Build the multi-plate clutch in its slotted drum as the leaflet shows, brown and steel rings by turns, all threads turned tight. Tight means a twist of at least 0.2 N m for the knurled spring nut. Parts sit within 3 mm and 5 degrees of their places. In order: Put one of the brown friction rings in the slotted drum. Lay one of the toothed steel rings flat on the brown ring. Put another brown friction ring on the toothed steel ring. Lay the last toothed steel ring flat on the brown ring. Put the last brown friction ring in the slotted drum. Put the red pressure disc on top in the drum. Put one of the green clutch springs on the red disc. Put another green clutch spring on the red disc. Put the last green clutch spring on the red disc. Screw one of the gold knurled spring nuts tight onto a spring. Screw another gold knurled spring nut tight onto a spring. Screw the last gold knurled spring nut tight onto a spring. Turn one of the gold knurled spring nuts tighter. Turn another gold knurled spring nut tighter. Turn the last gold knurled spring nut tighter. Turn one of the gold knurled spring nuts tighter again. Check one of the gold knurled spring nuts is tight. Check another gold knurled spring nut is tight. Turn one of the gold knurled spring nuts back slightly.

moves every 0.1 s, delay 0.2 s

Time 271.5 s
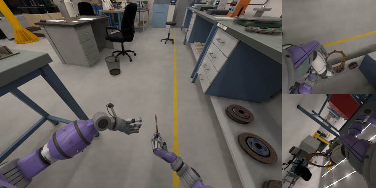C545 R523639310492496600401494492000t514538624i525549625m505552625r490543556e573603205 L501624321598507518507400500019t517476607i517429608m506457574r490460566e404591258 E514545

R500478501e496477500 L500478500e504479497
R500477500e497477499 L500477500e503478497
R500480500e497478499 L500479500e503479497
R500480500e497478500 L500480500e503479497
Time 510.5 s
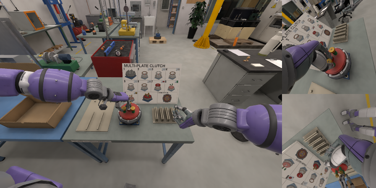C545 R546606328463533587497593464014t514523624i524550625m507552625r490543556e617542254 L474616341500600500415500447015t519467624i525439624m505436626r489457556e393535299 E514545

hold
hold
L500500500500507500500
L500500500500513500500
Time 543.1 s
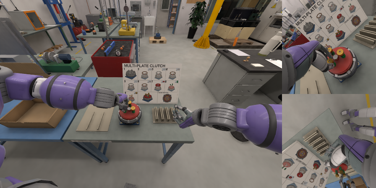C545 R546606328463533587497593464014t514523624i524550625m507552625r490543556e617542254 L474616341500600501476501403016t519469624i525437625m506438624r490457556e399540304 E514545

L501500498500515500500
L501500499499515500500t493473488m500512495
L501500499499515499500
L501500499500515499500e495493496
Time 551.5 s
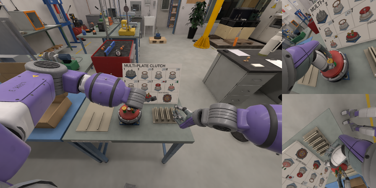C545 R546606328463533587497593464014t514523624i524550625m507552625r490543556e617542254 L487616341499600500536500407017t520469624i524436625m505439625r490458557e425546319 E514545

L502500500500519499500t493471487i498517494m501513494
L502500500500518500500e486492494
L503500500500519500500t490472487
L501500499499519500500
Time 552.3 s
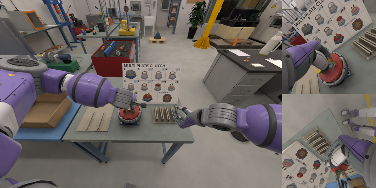C545 R546606328463533587497593464014t514523624i524550625m507552625r490543556e617542254 L488616341500600500491500400015t524467623i523437625m506438625r490457556e414542315 E514545

Lt486474488i498511496m500518492
L496500500500503500500i498508497m499519491
L496500500500509500500
L496500500500513501500
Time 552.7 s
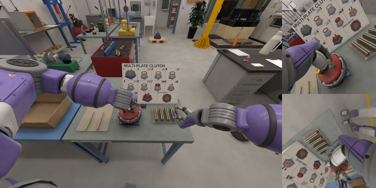C545 R546606328463533587497593464014t514523624i524550625m507552625r490543556e617542254 L488616341500600500489500401013t519466623i524442624m507435626r490457556e413543315 E514545

L495500500499514501500t487475488m499520491
L495500500499514500500e488492494
L494500501500514500500e488491494
L493500501500515501500i500504499m500522490
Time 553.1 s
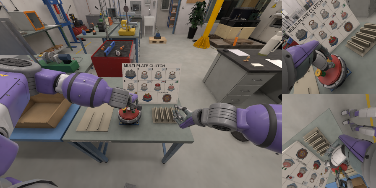C545 R546606328463532587497593464014t514523624i524550625m507552625r490543556e617542254 L489616341500600500472500404011t520465623i523443623m505435626r490457556e410542313 E514545

L492499502500514501500
L492500503500511500500t500475488i499507497m501520491
hold
hold
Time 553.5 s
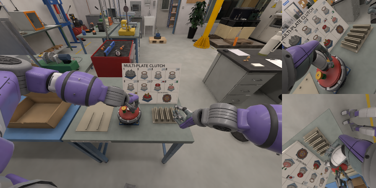C545 R545606328463532587497593464014t514523624i524550625m507552625r490543556e617542254 L489616339501600500452500412007t519462622i523446622m503435626r490457556e407539311 E514545

hold
L494500502500499501500
hold
Lt496486493i498506498m500518492r500500501
L494500503t494500500i499498501m500508496r500501504
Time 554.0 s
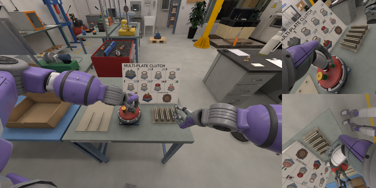C545 R546606328463533587497593464014t514523624i524550625m507552625r490543556e617542254 L488616340501600500449500414000t524455620i523445623m506436626r490457556e405538310 E514545

Lt491516504i501489502m500498498r500501505
Lt490522505i501486502m500494499r500503507
Lt489524504i501488501m501493499r500502507
Lt488519502i500495501r500501505
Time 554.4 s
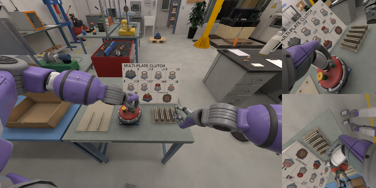C545 R546606328463532587497593464014t514523624i524550625m507552625r490543556e617542254 L488615340501600500449500414009t525460621i523438624m506435625r490458560e406538310 E514545

Lt495507500m500498500
L500500500t500499500m500500501
Lt502495500m500501501
hold
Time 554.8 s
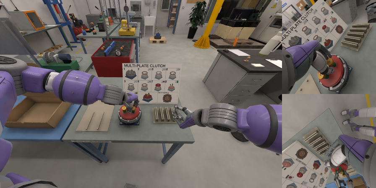C545 R546606328463533587497593464014t514523624i524550625m507552625r490543556e617542254 L487616341500600500450500414038t513482624i524429626m506429625r490460566e405538310 E514545

L500499501500499500500
L500496501500496500500
L500492501500491500500
L500488501500485500500
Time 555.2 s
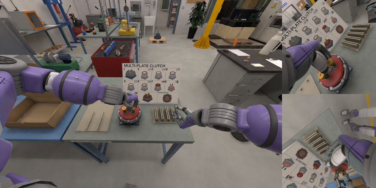C545 R546606328463533587497593464014t514523624i524550625m507552625r490543556e617542254 L487615341500600500451500413033t515477624i524430626m507430626r490460566e405538310 E514545

L498486504500478500500
L496486508500471501500e515496510
L493490513500465501500e521497513
L490494519500460501500e524500514
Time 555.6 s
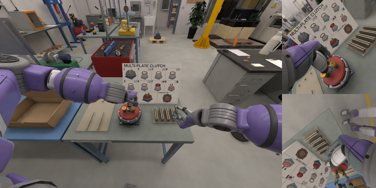C545 R546606328463533587497593464014t514523624i524550625m507552625r490543556e617542254 L487611342501600500474500404032t515477624i524430626m507430626r490460566e407538311 E514545

L489500520499458500500e526506515
L490503519500457500500e528508515
L492507514500461501500
L495510509501467501500
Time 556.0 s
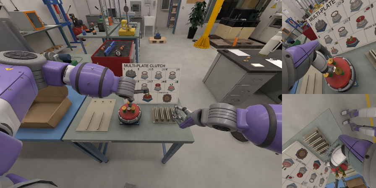C545 R546606328463533587497593464014t514523624i524550625m507552625r490543556e617542254 L483609349501600499529499404032t515477624i524430626m507430626r490460566e416538316 E514545

L497513505500476501500
L499514502500485501500
L500510501500492500500
L500507500
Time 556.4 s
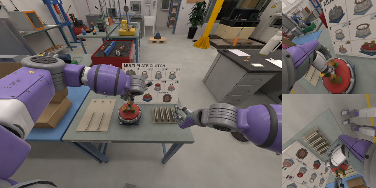C545 R546606328463533587497593464014t514523624i524550625m507552625r490543556e617542254 L481613353500600499566499425032t515477624i524430626m507430626r490460566e426543320 E514545

L500504500
hold
hold
hold
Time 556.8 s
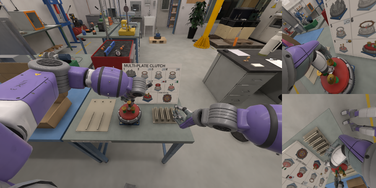C545 R546606328463533587497593464014t514523624i524550625m507552625r490543556e617542254 L481616353500600499570499428032t515477624i524430626m507430626r490460566e428545321 E514545

Lt500495500i500506500m500506500
hold
Lt500495500i500507500m500506500
Lt500495500i500507500m500506500
Lt500499499i500502499m500502499
Lt501487496i499507497m499506497r500500498
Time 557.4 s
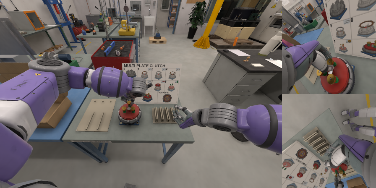C545 R546606328463533587497593464014t514523624i524550625m507552625r490543556e617542254 L481616353500600500569499428022t515473625i524436626m507435626r490460566e428546321 E514545

Lt503475491i498512495m499511494r500500497
Lt504468487i497516494m499515493r500500497
L500499500500504500500r500500497
L500499500501511501500t503470488i497516494r500500497
L500499500501516500500r500500497e490492497
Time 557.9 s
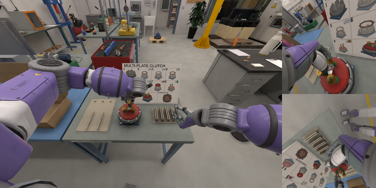C545 R546606328463533587497593464014t514523624i524550625m507552625r490543556e617542254 L481616353500600499569499428018t516470624i524437625m506437625r490460563e428546320 E514545

L501499500500517500500t501473490i498515495m500513495r500500497
L501499500500517500500t499479493i498512496m500510496r500499497
L501499500500518500500
L501499500500518500500t499476491i497513495m500511495r500499498
